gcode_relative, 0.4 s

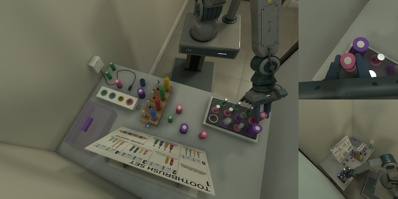R 589 276 113, 56 31 -77, 47 -88 -1, 29. Camera 889 -54 775, -39 -20 -90, -24 96 -11

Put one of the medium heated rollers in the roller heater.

G91 G1 X-1.1 Y-0.6 Z-25.9 A-0.3 B0.3 C-0.5 S19.0
